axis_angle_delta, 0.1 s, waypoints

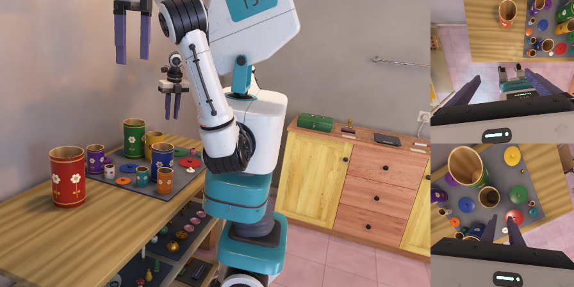R 437 -442 236, 5 -5 -100, -70 -72 0, 29. L 360 97 554, 0 0 -100, 0 -100 0, 128. Base. Camera -73 972 676, 19 -92 -35, -97 -24 9

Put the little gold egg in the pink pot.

right position: 1.9 -3.9 -3.3; rotation: -0.11 -0.17 -0.98 7.1
left position: 0.0 0.1 0.0
